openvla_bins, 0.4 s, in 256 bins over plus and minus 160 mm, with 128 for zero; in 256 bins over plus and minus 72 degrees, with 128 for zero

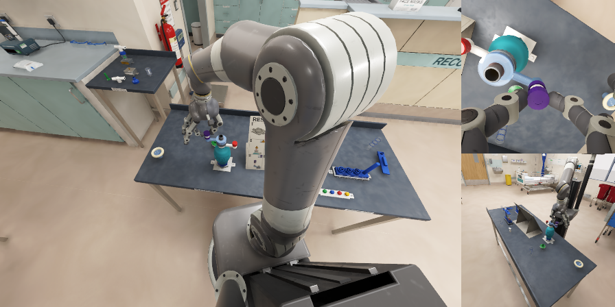R -108 -97 693, -6 58 82, -95 22 -22, 21, tips 0 -24 175, 30 95 176, 0 21 178, -30 95 176. Base. Camera 781, 0 -57 -82

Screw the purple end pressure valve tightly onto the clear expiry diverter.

129 128 128 128 168 186 11 128 128 128 128 128 128 128 128 128 128 128 128 128 128 128
